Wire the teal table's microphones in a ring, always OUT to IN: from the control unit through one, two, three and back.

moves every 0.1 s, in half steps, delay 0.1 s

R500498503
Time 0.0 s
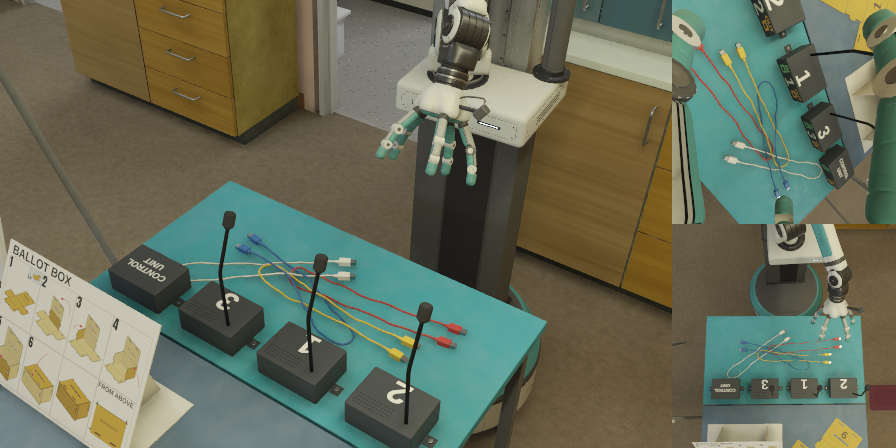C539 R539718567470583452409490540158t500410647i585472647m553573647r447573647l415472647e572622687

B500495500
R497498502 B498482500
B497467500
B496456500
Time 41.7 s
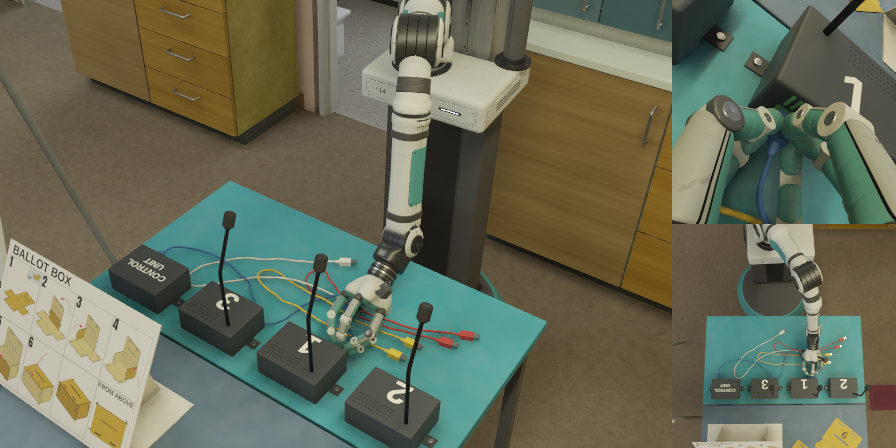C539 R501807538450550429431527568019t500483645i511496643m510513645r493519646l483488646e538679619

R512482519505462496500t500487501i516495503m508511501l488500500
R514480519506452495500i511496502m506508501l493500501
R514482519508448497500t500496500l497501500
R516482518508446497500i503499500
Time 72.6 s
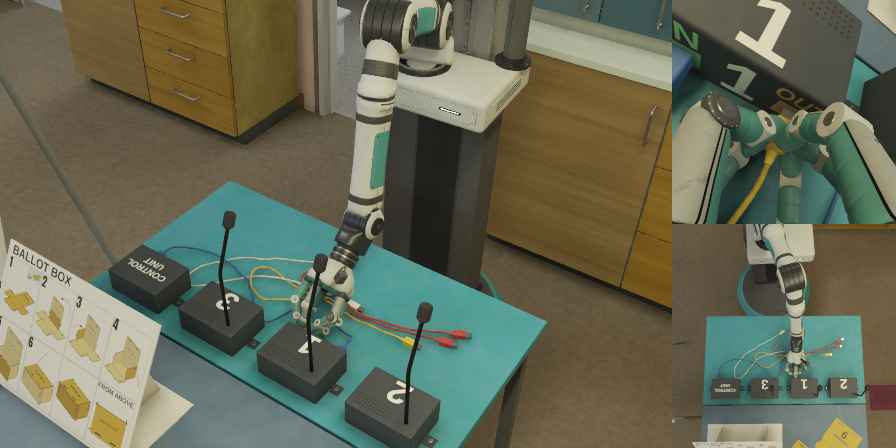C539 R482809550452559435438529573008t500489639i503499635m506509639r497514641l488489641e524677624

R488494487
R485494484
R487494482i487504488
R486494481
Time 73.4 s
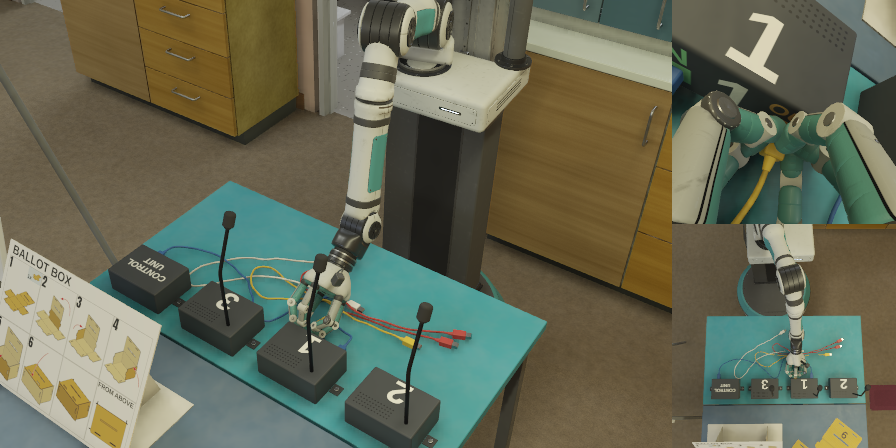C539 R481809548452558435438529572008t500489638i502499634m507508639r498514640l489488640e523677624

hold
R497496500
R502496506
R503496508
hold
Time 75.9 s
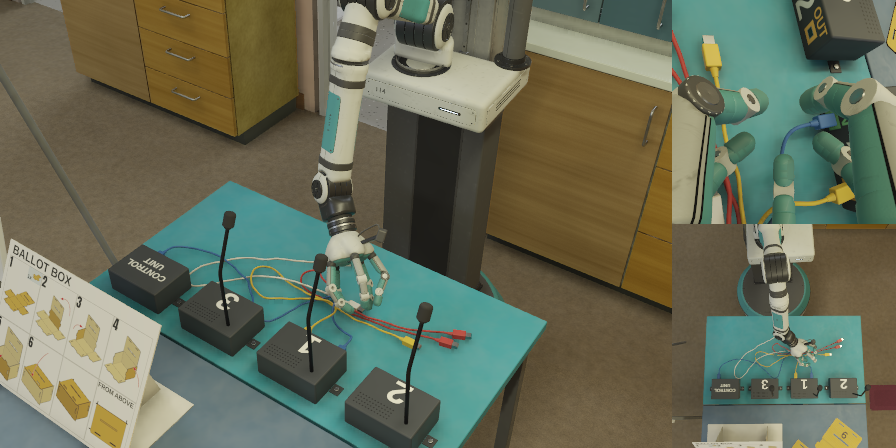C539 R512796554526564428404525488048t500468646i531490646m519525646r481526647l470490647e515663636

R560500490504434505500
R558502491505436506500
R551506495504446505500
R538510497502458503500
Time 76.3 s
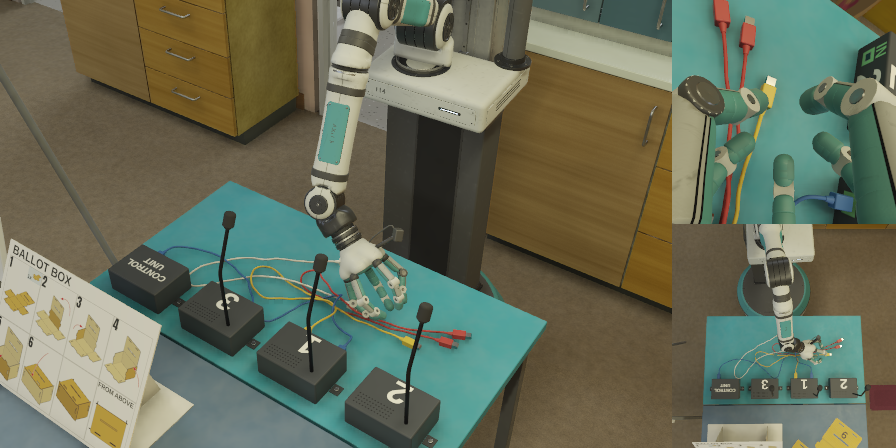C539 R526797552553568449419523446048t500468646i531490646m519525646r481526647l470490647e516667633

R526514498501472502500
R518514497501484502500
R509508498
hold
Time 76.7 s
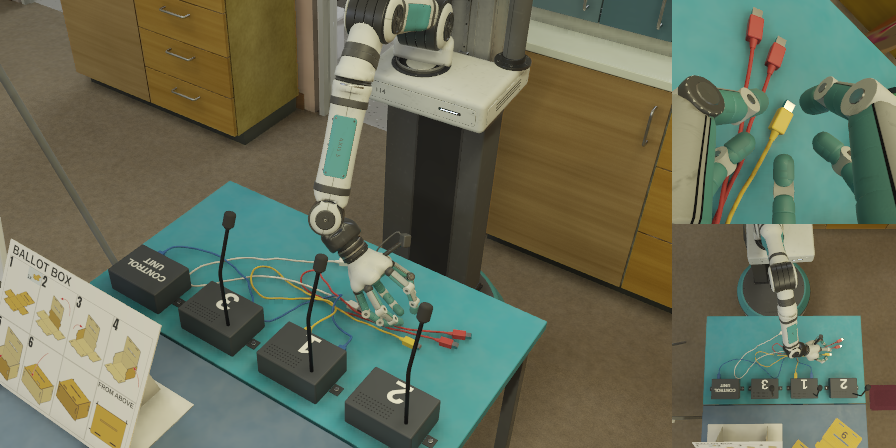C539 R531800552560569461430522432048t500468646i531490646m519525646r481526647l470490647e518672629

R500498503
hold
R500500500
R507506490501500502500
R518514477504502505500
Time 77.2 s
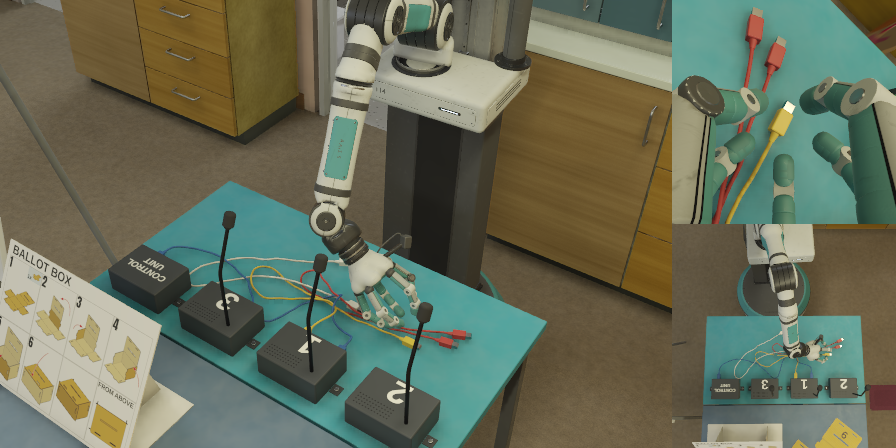C539 R531801551560570461430522432048t500468646i531490646m519525646r481526647l470490647e518673629

R521520474504504505500
R518520477502504506500
R514520485
R508520491
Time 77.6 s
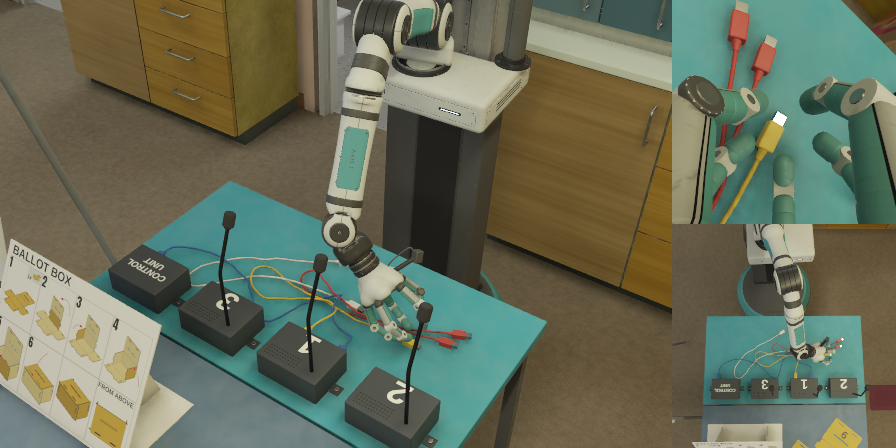C539 R536806545556573461428521434048t500468646i531490646m519525646r481526647l470490647e522677625

R505518496
R503512500t500501500m499499500r501499500l502501500
R498506501t500501500m499500500
Rt500505498i493502497m495494497r505494497l508503497
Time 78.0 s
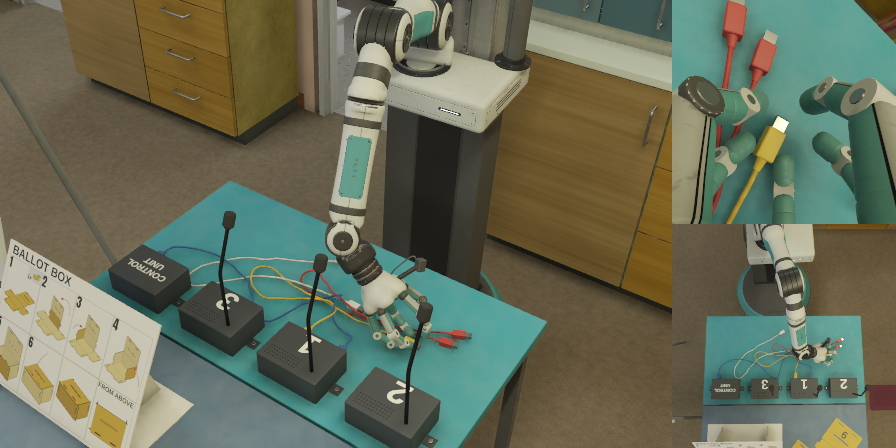C539 R536810544556573461428521434047t500468646i531490646m519525646r481525647l471490647e522680623

R496502505t500501500i499500500m499500500r501499500l501501500
R496502505t500503501i498501501m499498501r502498501l502501501
Rt500502501i499501501m499499501r501498501l502501501
R498500504t500504501i497501501m498497501r502497501l502501501
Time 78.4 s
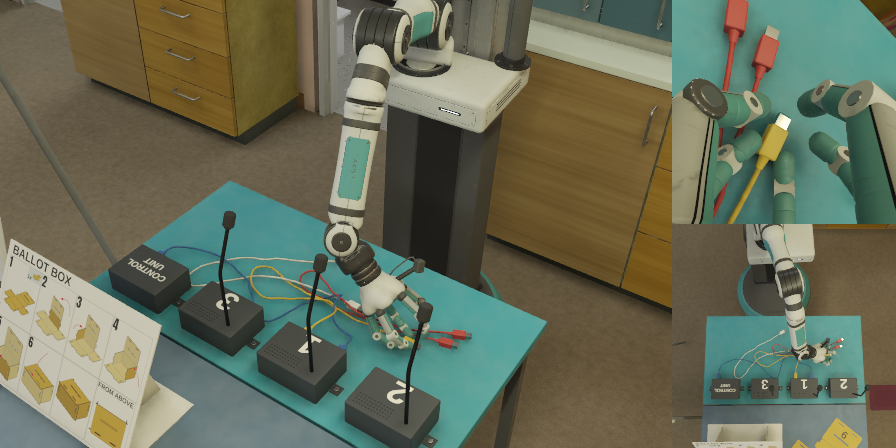C539 R536810545556573461428521434040t500472647i528491646m516523646r484522647l476491646e521681623

Rt500504500i496501500m498496500r502497500
Ri496501500r500499500
Rt500505498i494502497m496495497r504494497l506503497
Rt500508496i489504495m493491495r508488494l513506494
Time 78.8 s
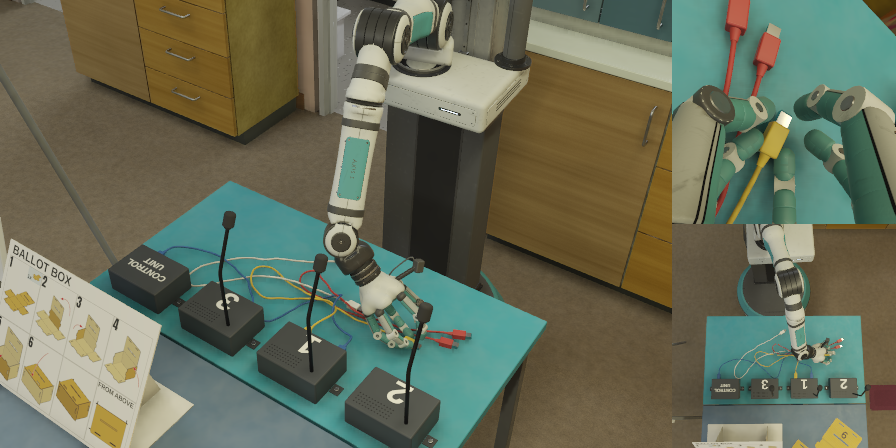C539 R536811545556573461428521434033t500476647i524492646m514519646r485521647l478491647e521681623

Rt500513493i483506490m489485490r512482489l520508489
Rt500517490i478507486m486481485r515476483l525511483
Rt500512493m490486489l520512486
Ri490504494r507480487l518514486
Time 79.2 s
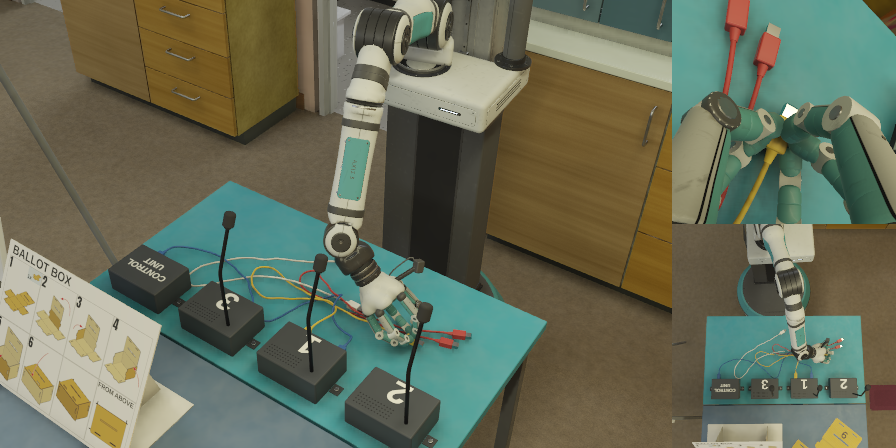C539 R536811545556573461428521434010t500488640i507497637m507509640r497515642l488489643e521681623

Ri492503495
hold
R500492503
R500486503
R500476503
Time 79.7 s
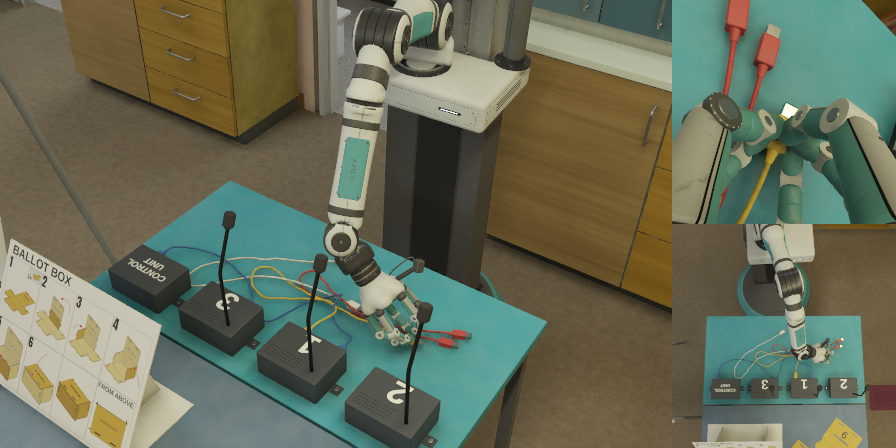C539 R536810545556573461428521434009t500488640i507497637m507508640r497515642l488489643e521680623

R498468501
R498474501
hold
hold
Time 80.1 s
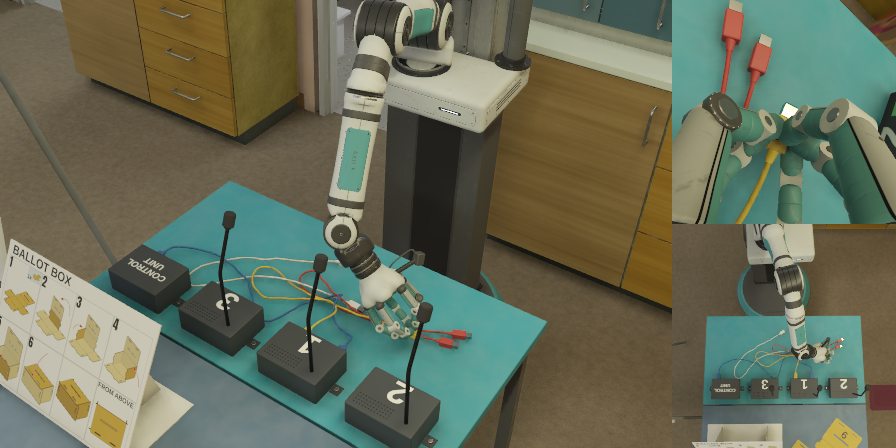C539 R536805545556573461427521434009t500488640i507497637m507508640r497515642l488489643e522676625

hold
R502486499500510500500
R505476494502520499500
R510470483500534497500
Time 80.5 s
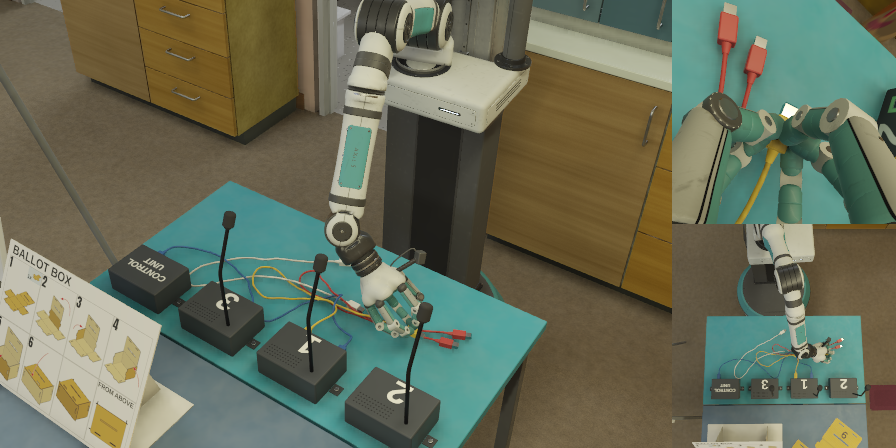C539 R536803544554573458424521438009t500488640i507497637m507508640r497515642l488489643e522675625

R515470474499548498500
R521476472500552500500
R527484472502552499500
R528490474500550497500
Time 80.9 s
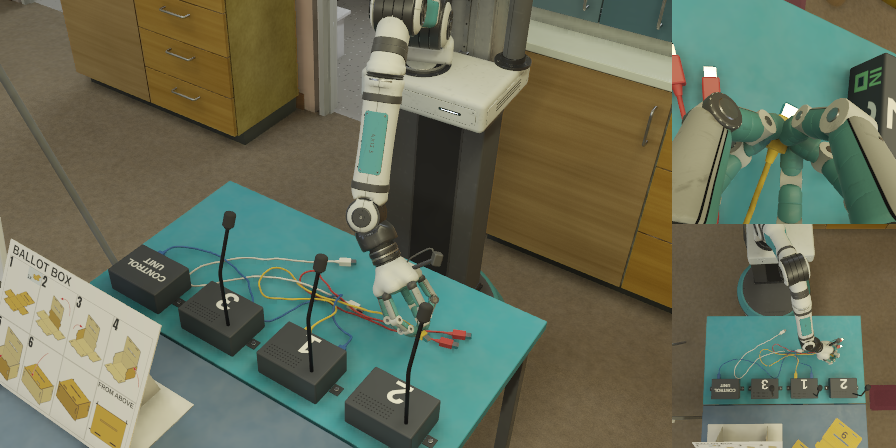C539 R539798538538573443408522468009t500488640i507497637m507508640r497515642l488489643e529668627

R526494478499544498500
R523496480499538498500
R522498483499536498500
R521500482497534500500
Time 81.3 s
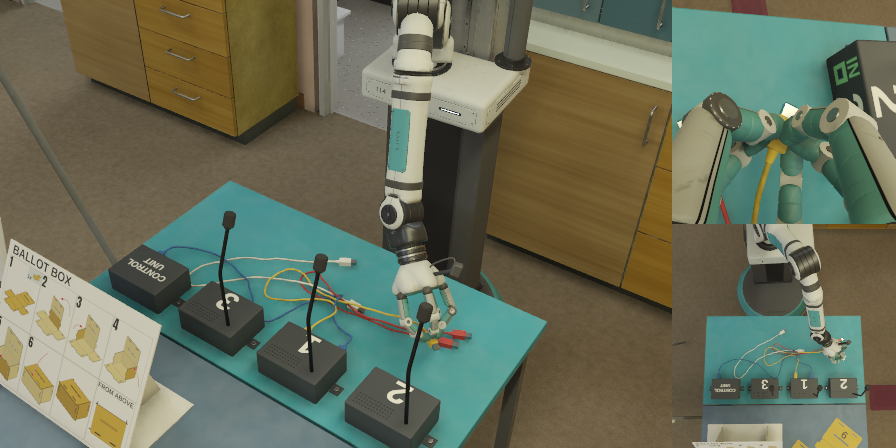C539 R544798532519572434403524498009t500488640i507497637m507508640r497515642l488489643e539665626

R518502481499532498500
R514506482499530498500
R512506483500530500500
R512506483500530500500
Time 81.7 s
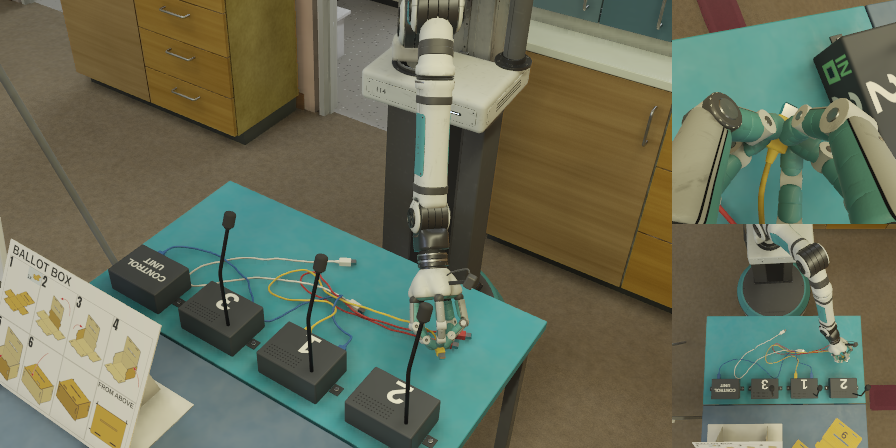C539 R548800527501572431406525523009t500488640i507497637m507508640r497515642l488489643e549667624

R511506482499530498500
R507510482497532500500
R501510482497532500500
R500512483499532498500
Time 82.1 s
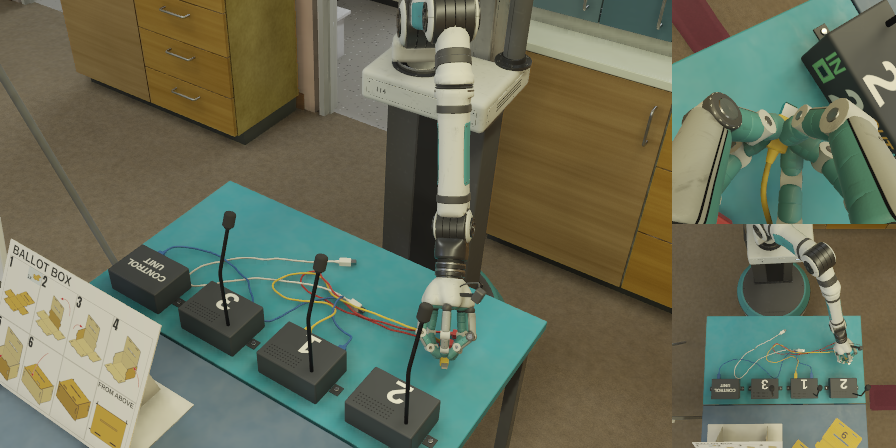C539 R549802522486571431414526544009t500488640i507497637m507508640r497515642l488489643e555672622

R500512480499532498500
R497514480500534500500
R495514476500536500500
R492512476497538500500
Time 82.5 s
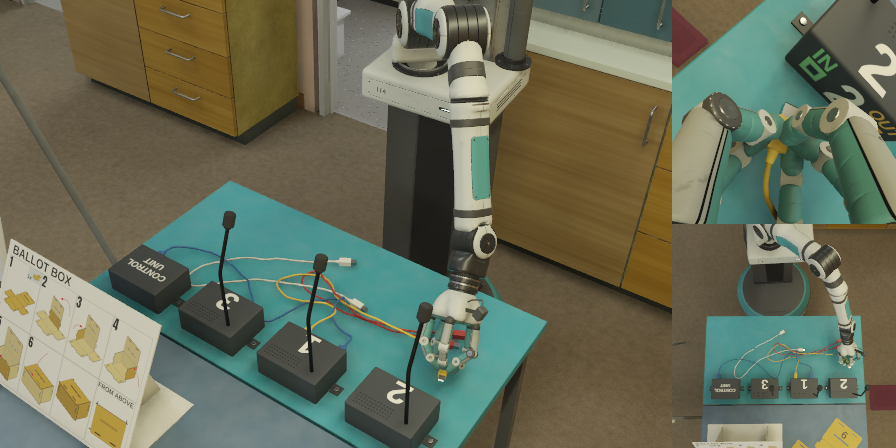C539 R549805518472571436426526562009t500488640i507497637m507508640r497515642l488490643e559677619

R493510480497536500500
R491508484499530498500
R488506484500518500500
R486506481500506500500
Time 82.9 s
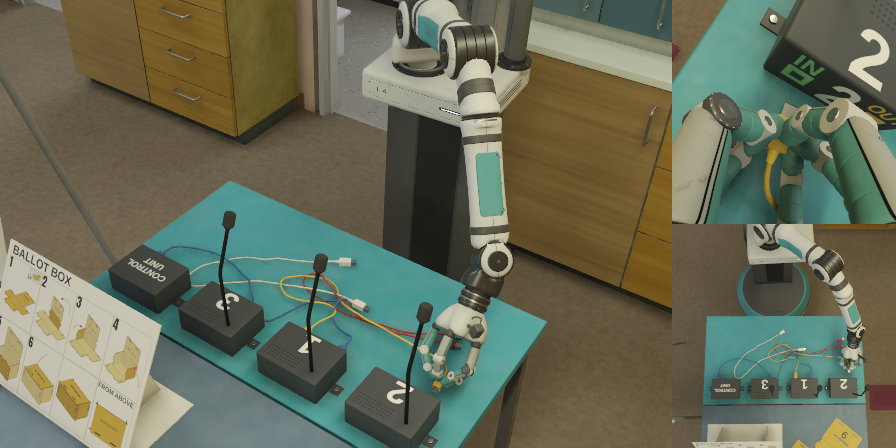C539 R547808513458571444442527577009t500488640i507497637m507508640r498515642l488490643e563686617

R489502488
R496498498
hold
hold
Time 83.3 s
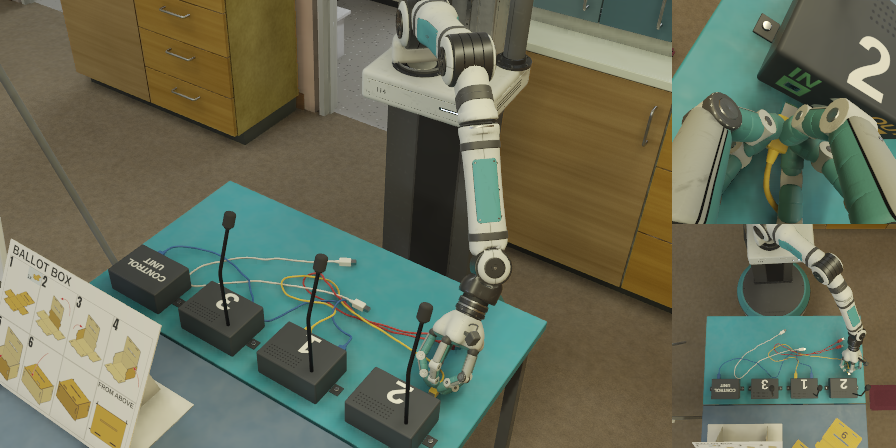C539 R545809511457571444443527578009t500488640i507497637m507508640r498515642l488490643e563690616

R500498497496500501500t500509495i491504494m490488490r506480487l519514486
R500498493494502502500
R498498491494502502500
R497498492496500501500t500509495m489487490r507479486
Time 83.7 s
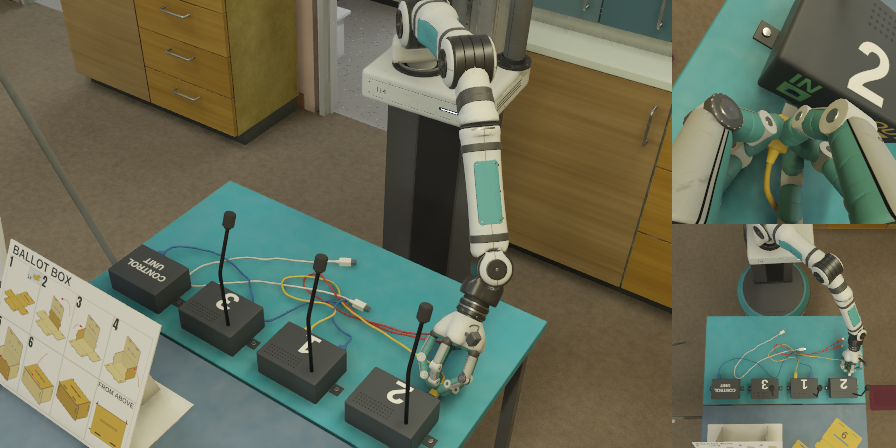C539 R545809509456569443443528577009t500489641i506498637m507508640r498515642l488490643e563691615

R494500495497500500500i491503494
R492498493i490504494l520514485
R491496492t500510494m489487489
R492496493i490504493r507478486
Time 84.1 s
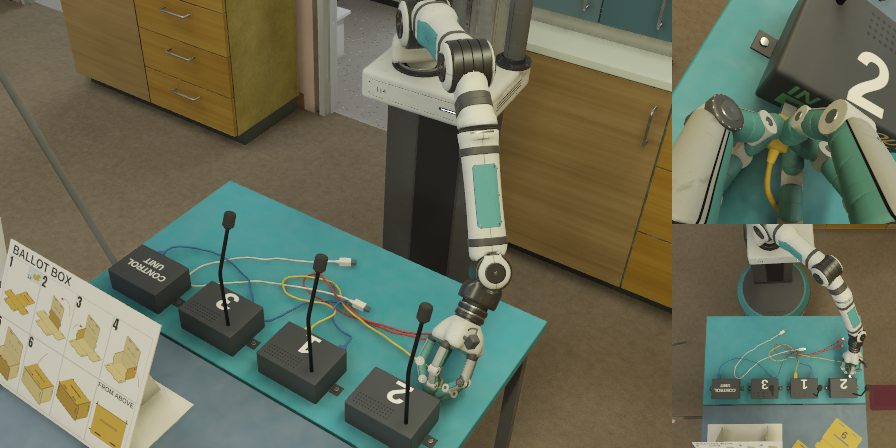C539 R544809507456568441443530577009t500489641i506497638m507508641r498515643l488490643e562693615

R495498496
hold
Rr507478485
hold
R496498498497500502500t500513491i486505489m486483484r510474480l524516480
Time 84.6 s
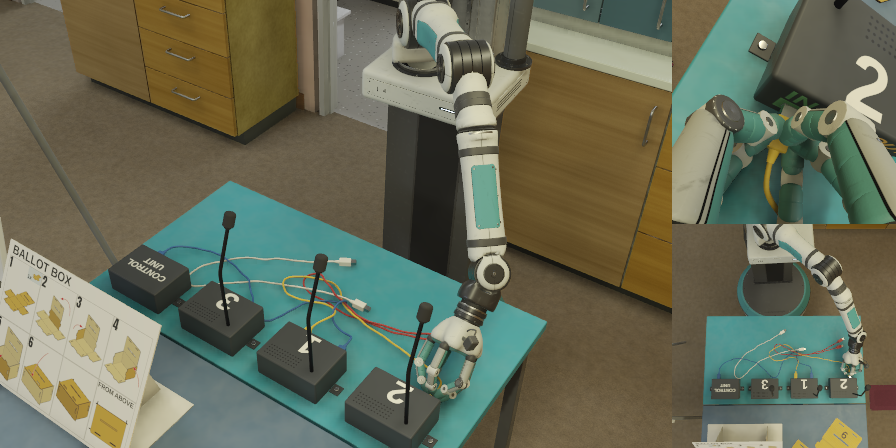C539 R543809507456568442443529577009t500489641i506498638m507508641r498515643l488490643e562694615

R495498496486500511500t500518487i480507483m483477477r514469473l530518473
R494498495476500515500t500519486i479507481m482477476r514469471l531519471
R493498490481500512500m482476475r514468471l531519471
R488496484m481476475l531519471
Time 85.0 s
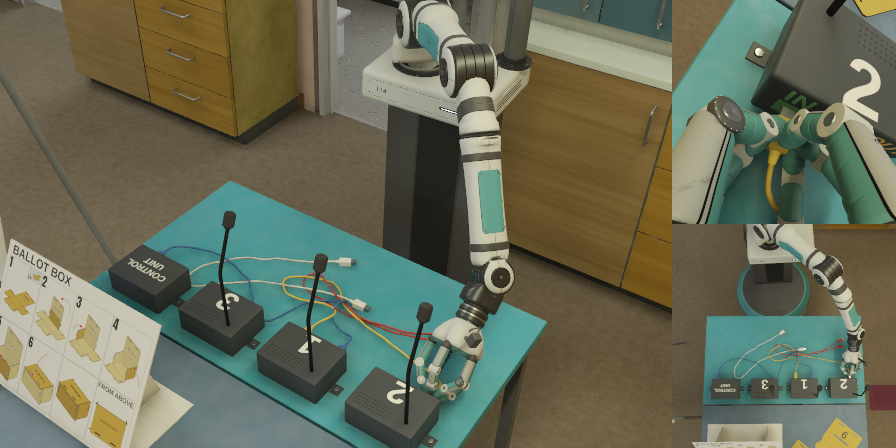C539 R543809506451558435441533574008t500490641i504499637m507509641r499515643l489490643e564697614

R485494484
R483496480
R484496479i481506483
R483496478
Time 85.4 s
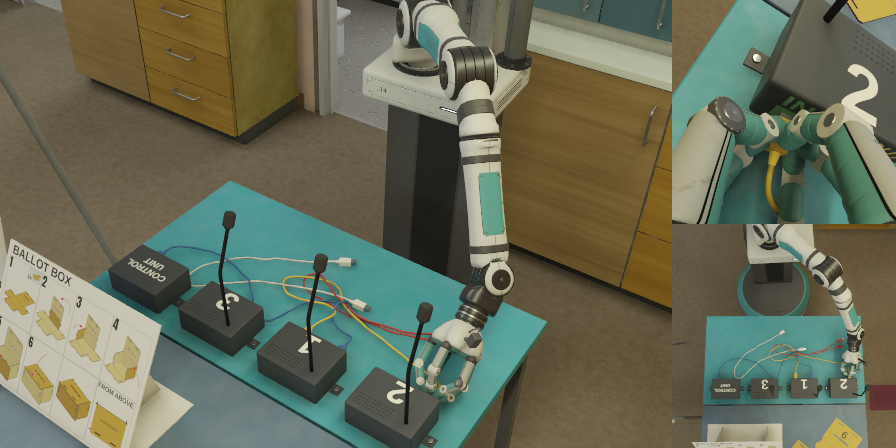C539 R543809505451558435441533573008t500491641i504499637m507509641r499515643l489490643e563697614

hold
hold
hold
R494498499
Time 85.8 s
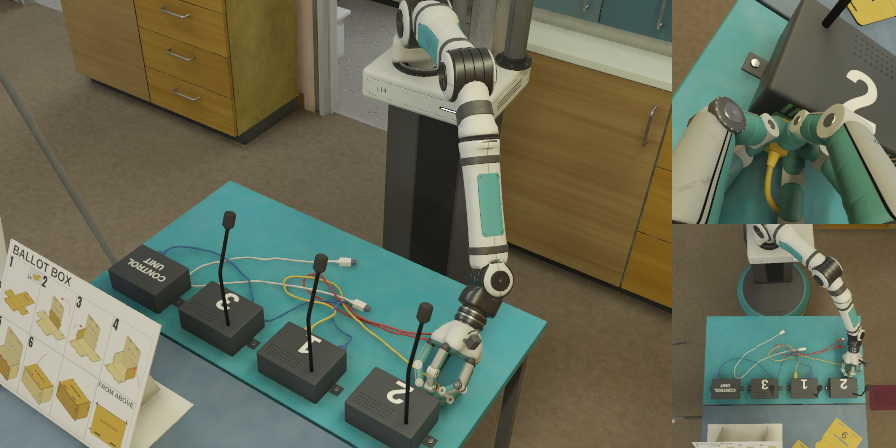C539 R542809504451558435441533574008t500491640i504500637m507509641r499515643l489490643e563698614

R502498509
R502498509
R500498507t500518486l531519470
hold
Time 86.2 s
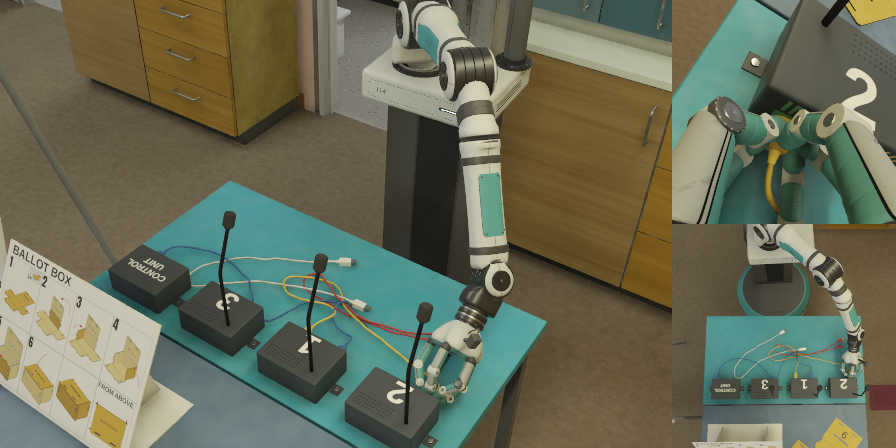C539 R542809505451557434441534573007t500491641i504499637m508508641r499514643l489490643e563697614

Ri480506482
Rt500518487i481506483r514470472l531519471
R500498507497500502500t500509493i490503492m487484485r509478482l522515482
R500498507495500504500t500492502i510496504m500502499r496496497l500507497
Rt500479505i525492509m509516505r485510503l483500503
R502498509t500480505i525492509m510518505r483513504l480500503
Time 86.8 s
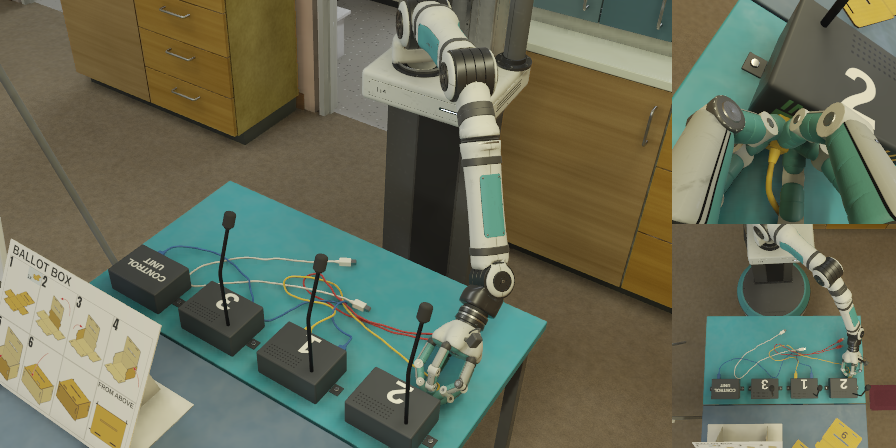C539 R542809505450555433440534573010t500488641i505498637m509508641r499515643l489490644e564697614

R507498512r482513504l480498503
R507492512i512497503r485509502l489500501
R509488518500496500500i509497503r489506502l497500501
R512484526500490500500i507498502r492504501l502501500
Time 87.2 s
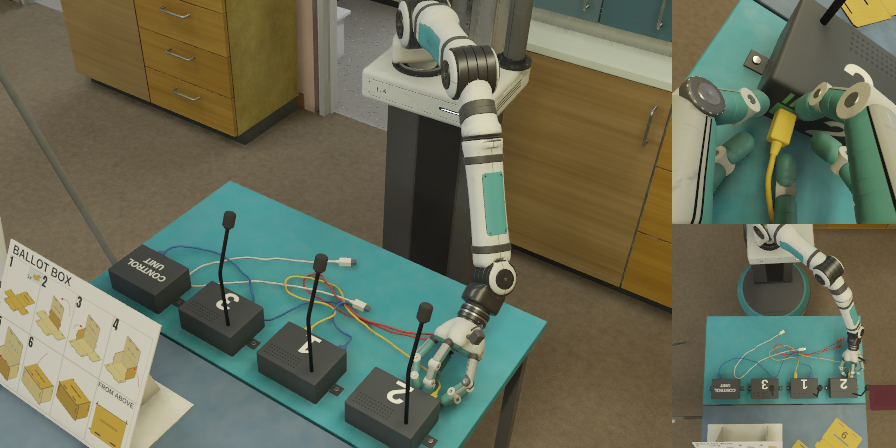C539 R544808507450555433440534572048t500468646i529491646m518525646r480527646l467490647e565694615

R512480529503476500500i501500500
R507480530504464499500i498500499
R504480532504460499500r500500501
R506482531504458499500r503498500
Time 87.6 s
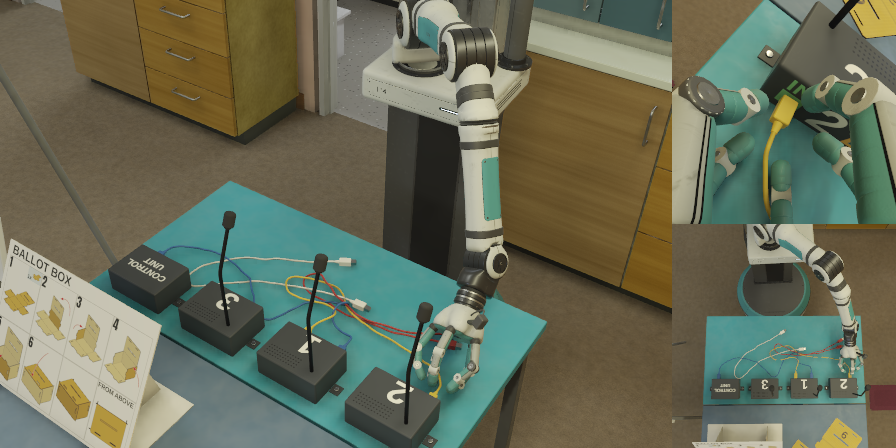C539 R546804512465556425426533559053t500468646i531490646m519526646r474530647l469490647e561683617

R506482531504456499500r506496499
R504484532504456502500r506496499
R504486532504456502500i500501500
R503486530506456501500
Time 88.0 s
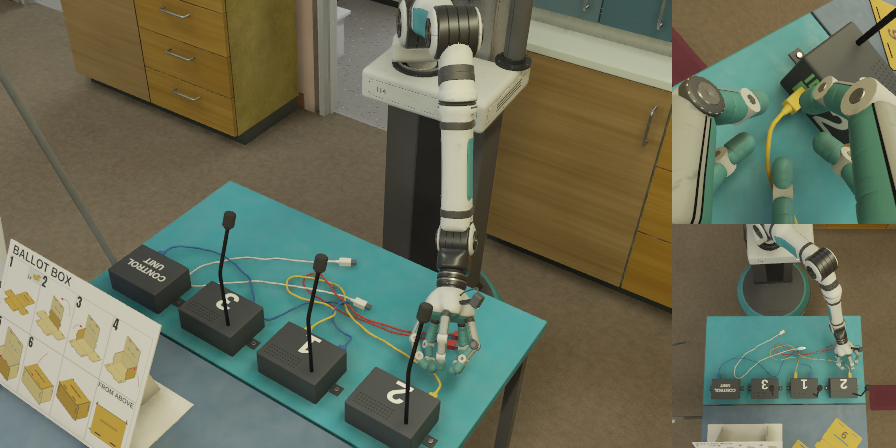C539 R548801518486558420412531537049t500468646i531489646m519526646r479527647l469490647e555676619

R501486532504456502500
R499486533503456500500
R499488533503456500500
R498488531502456503500
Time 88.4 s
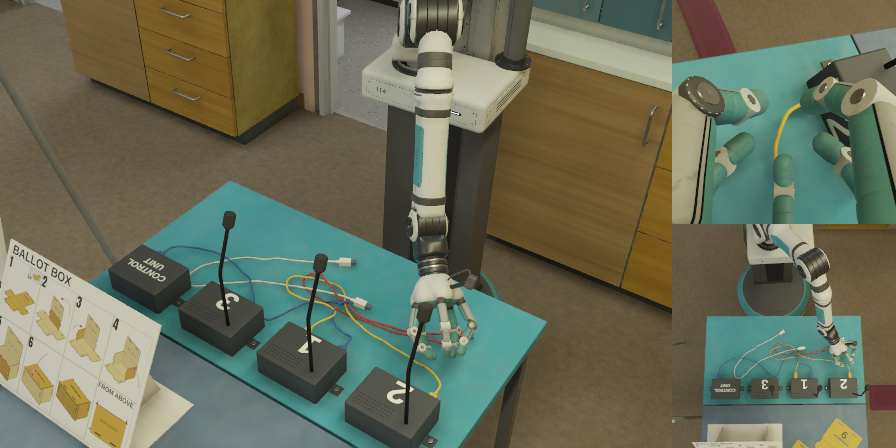C539 R549799525512561422405529508048t500468646i531490646m519526646r481526646l470490647e545671622

R498492534502452503500
R496492535502450503500
R494492539504450505500
R494492539504446505500
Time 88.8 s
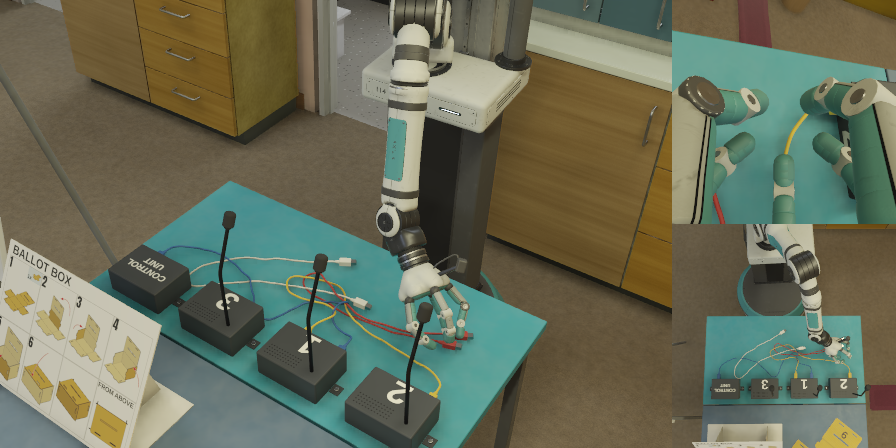C539 R550798532536563432407527476048t500468646i531490646m519526646r481526646l470490647e537669624

R495494541502442503500
R495498544502440506500
R497498542502440506500
R500502537501448504500
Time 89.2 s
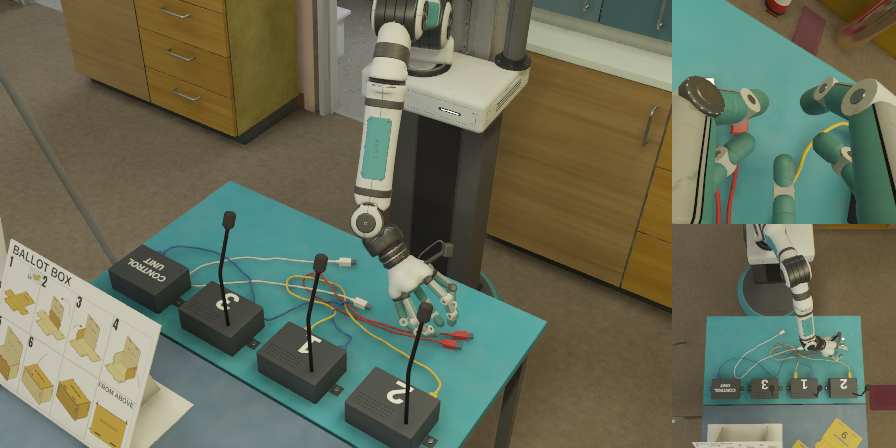C539 R549797542558567453424524440048t500468646i531490646m519526646r481526646l470490647e529670626

R504508529501458504500
R508512517500470503500
R509514508500482500500
R505508504
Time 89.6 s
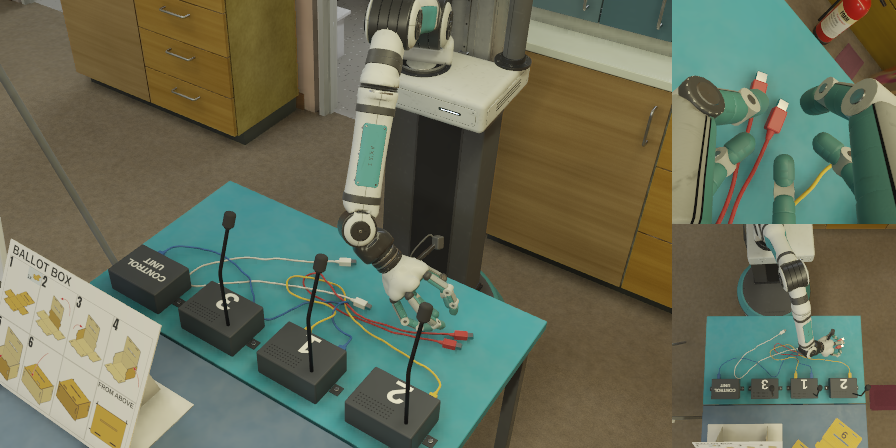C539 R551800549568569475447522418048t500468646i531490646m519526646r481526646l470490647e527676624

hold
R501496502498500501500
hold
hold
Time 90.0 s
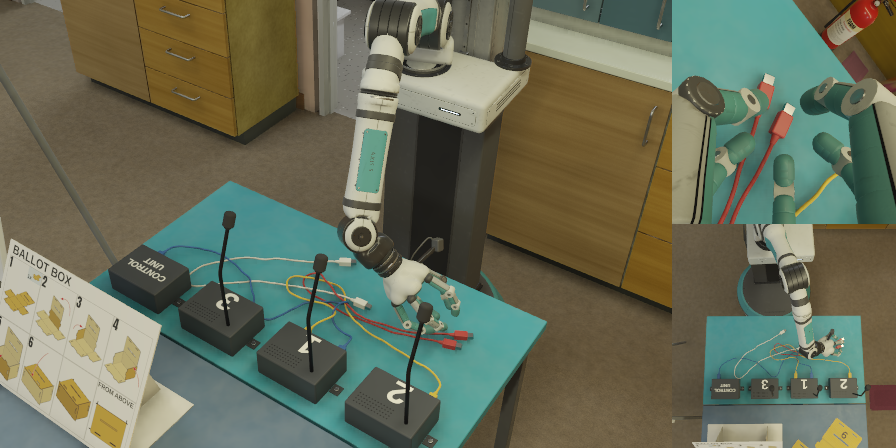C539 R551801549568569476448522417048t500468646i531490646m519526646r481526646l470490647e527676623

R509506488
R518516477
R522520476
R518520481500500500500
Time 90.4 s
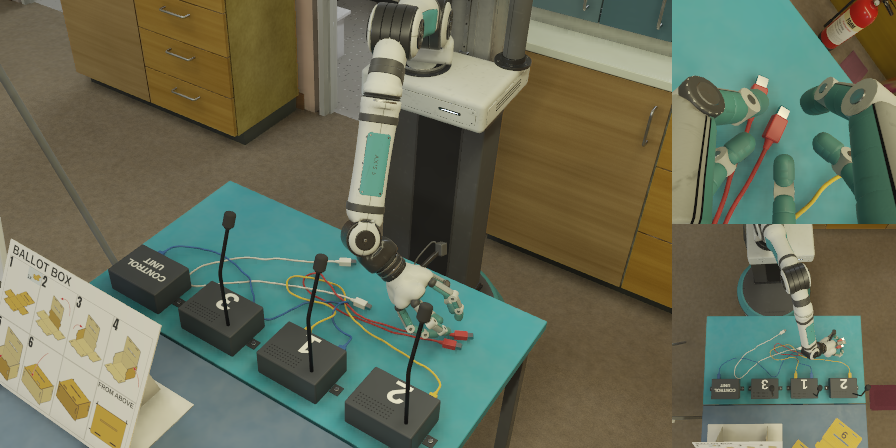C539 R553803546568569476448522417048t500468646i531490646m519526646r481526646l470490647e528679622

R513520488
R509520496
R504516499
R503512500
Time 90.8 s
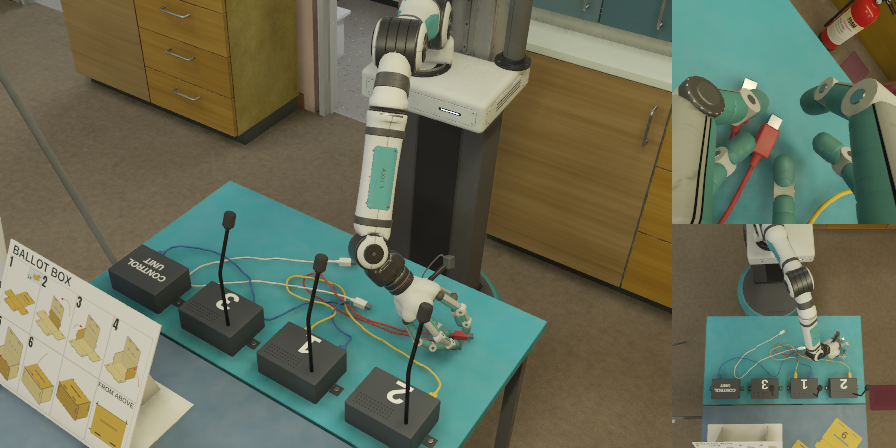C539 R557808543568569476448522417048t500468646i531490646m519526646r481526646l470490647e530684619

R501504502
R501500504t500501500i499500500m499499500r501499500l501501500
R499500506t500500501m500499500
R496502505t500505499i493502498m496494498r504494498l506502498
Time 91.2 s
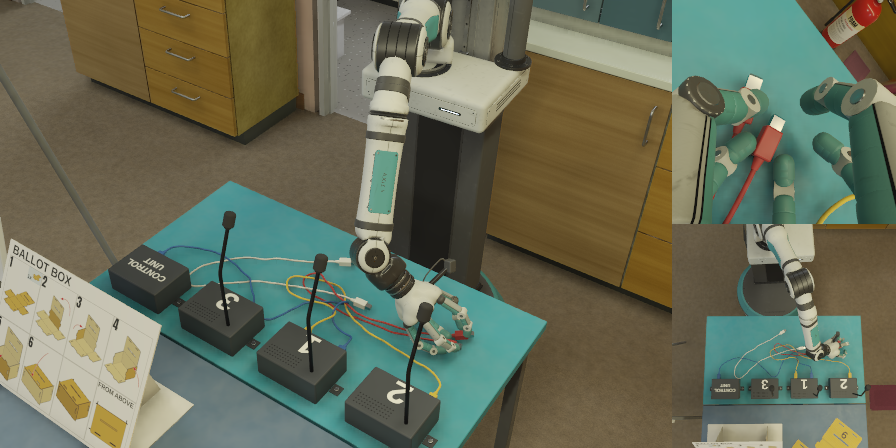C539 R557809543568570476448522417048t500468646i531490646m519526646r481526646l471490646e530685619

R495502504t500501500i499500500m500499500r500499500l500500501
R497502502t500504500i498501501m498498501r502498501l501501501
Rt500503499i497501499m498497499r502497499l502502499
Rt500512495i485505493m490487493r510487493l514506493
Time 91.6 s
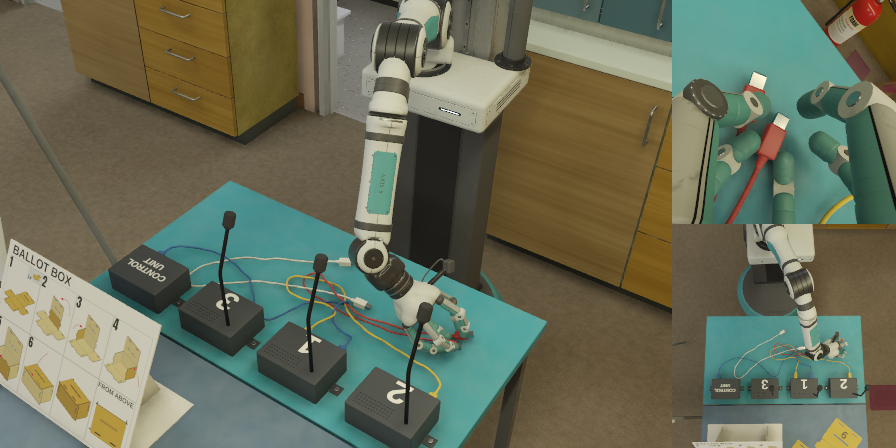C539 R556810543568569476448522417042t500471646i528491646m517523646r483523646l475490646e530686619

Rt500502500i499500500m499499500r501499500l500501501
R500498503t500500502i500500503m500501503r497503502l495500503
R498498504t500497502i504499503m502503502r498499501l497502502
Rt500507497i490503496m494491495r506489495l510505495
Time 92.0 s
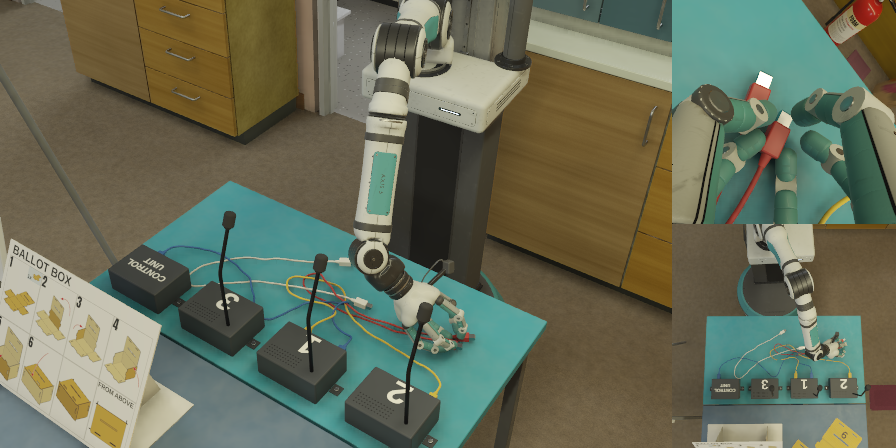C539 R556810543568569476448522417033t500476646i523493646m514519646r485522646l478491646e530686619

Rt500512494i484505491m490486491r511484491l516507491
Rt500515492i479507487m487482488r513479487l521509487
Rt500513493i482506489m489485489r511479486l520511487
Ri488504492l517513488
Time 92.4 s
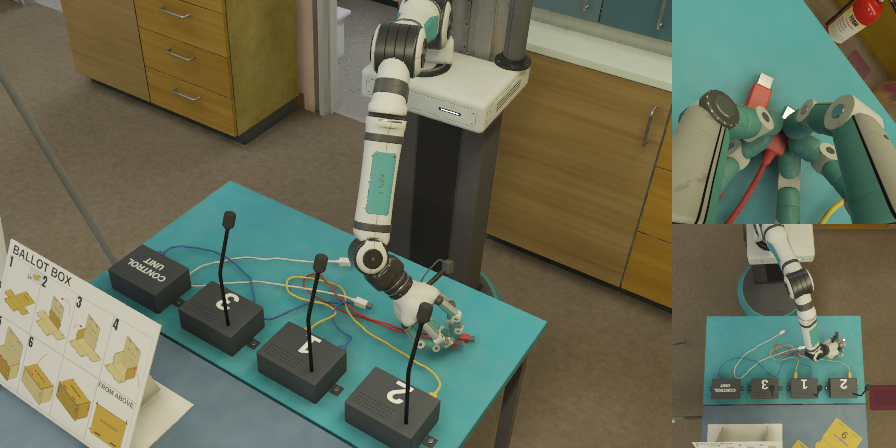C539 R556810543568569476448522417011t500487641i510497639m506509640r494516642l487489642e530686619

Ri490504494r507482488
hold
hold
R500492503
R500484503
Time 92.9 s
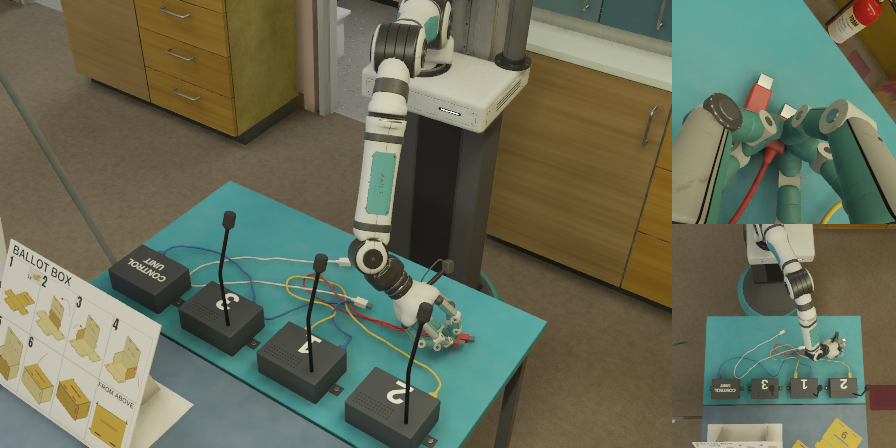C539 R556810543568569476448522417008t500489640i507497638m506508640r496514642l488489642e530686619

R500474503
R501468502
R501476502
hold
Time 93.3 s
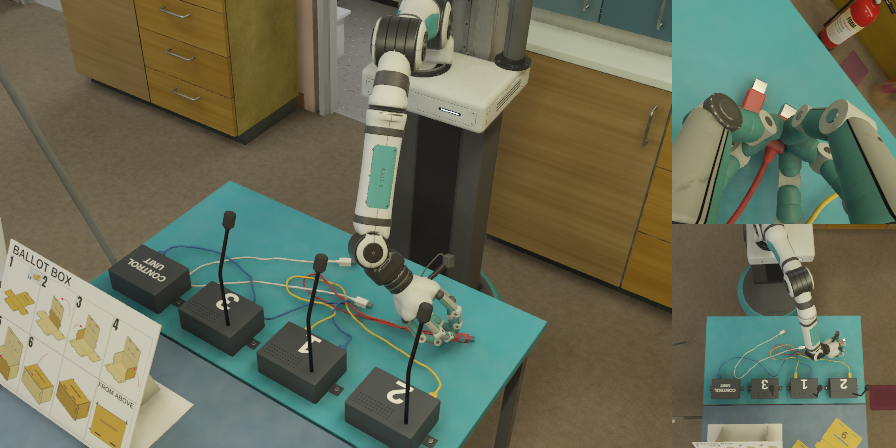C539 R556806543568569476448522417008t500489640i507497638m506508640r496515642l488489642e530682620

hold
R498498501
R498496501500502500500
R496488501500508500500
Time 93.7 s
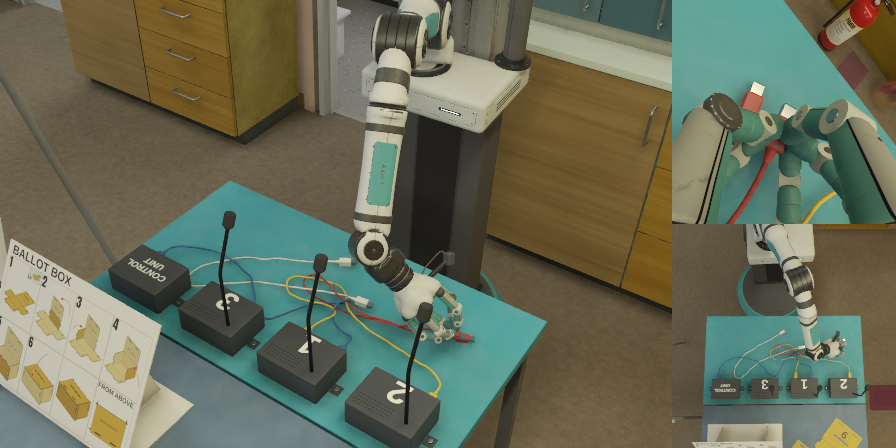C539 R556805543568569476448522417008t500489640i507497638m506508640r496515642l488489642e530682620

R494480499500518500500
R489476496499534498500
R482474493499548498500
R474476492500558500500
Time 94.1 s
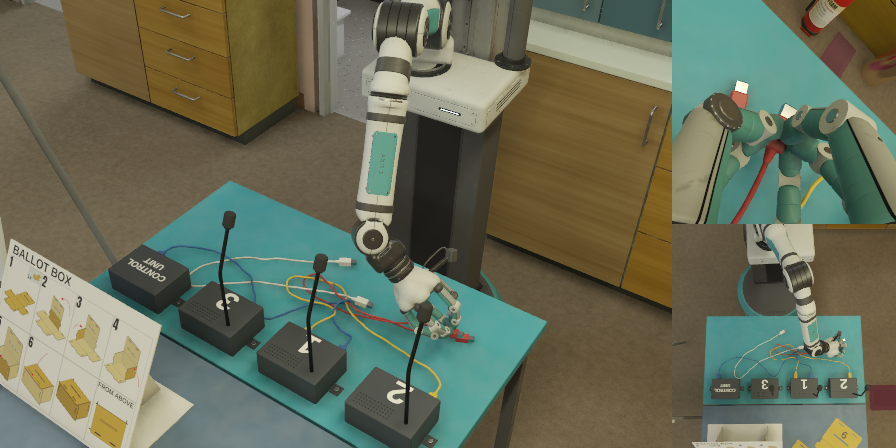C539 R554801541562569463433522429008t500489640i507497638m506508640r496515642l488489642e530676622

R469480488500564500500
R467488489500562500500
R466494491500558500500
R470500493497554500500
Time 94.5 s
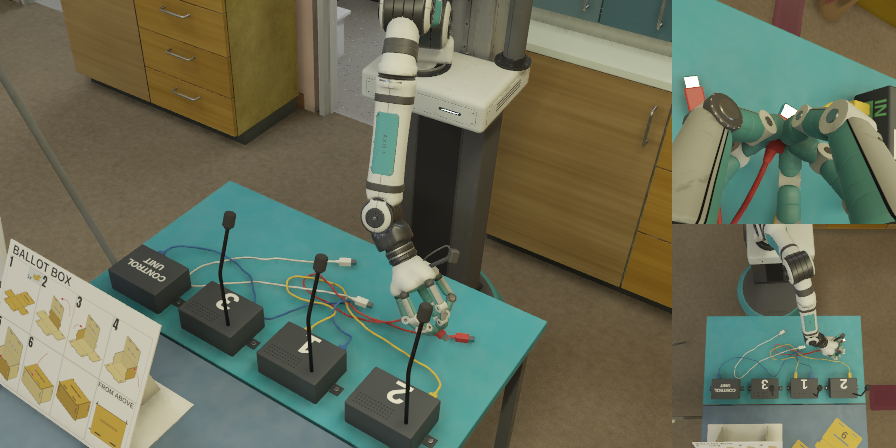C539 R547798538540569440409523466008t500489640i507497638m506508640r496515642l488489642e533667626

R473504490497550500500
R476508491500548500500
R477510490500548500500
R479512488498546501500
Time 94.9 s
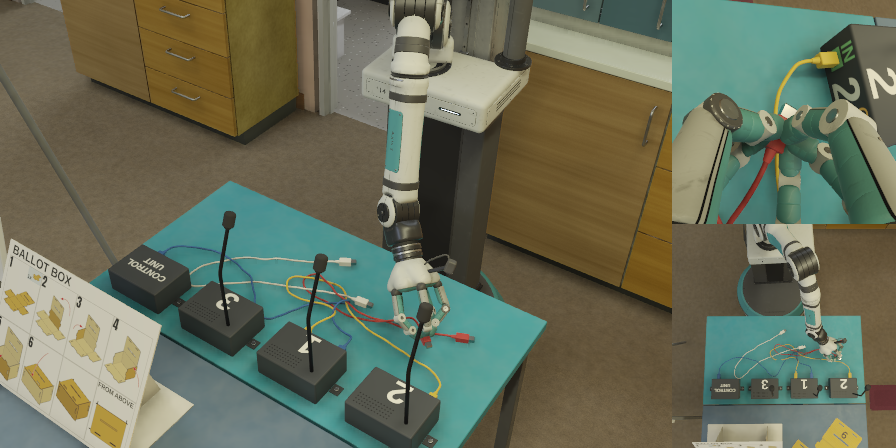C539 R540800535512569428403523506008t500489640i507497638m506508640r496514642l488489642e539666626

R482512486498544501500
R484512485498544501500
R484512485498544501500
R484512485498542501500
